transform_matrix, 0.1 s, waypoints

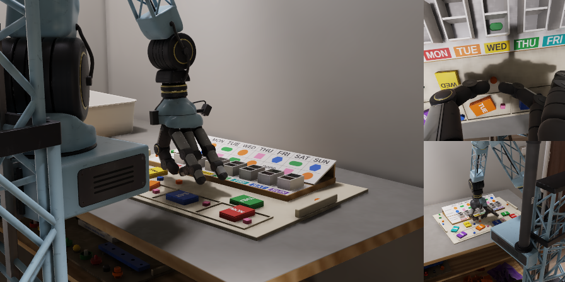R 487 91 833, -1 -7 -100, -25 -97 7, 15, tips 0 -21 158, 30 122 159, 0 18 160, -30 125 157. Camera -504 -773 1199, 77 60 -22, 61 -79 0
matrix: 0.969 -0.248 -0.008 0.487 -0.248 -0.966 -0.069 0.091 0.009 0.069 -0.998 0.833; gripper: 0.015; thumb: 0.000 -0.021 0.158; index: 0.030 0.122 0.159; middle: 0.000 0.018 0.160; ring: -0.030 0.125 0.157

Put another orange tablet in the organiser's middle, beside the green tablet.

matrix: 0.972 -0.236 -0.011 0.487 -0.236 -0.969 -0.068 0.091 0.005 0.069 -0.998 0.833; index: 0.030 0.125 0.157; middle: 0.000 0.017 0.161
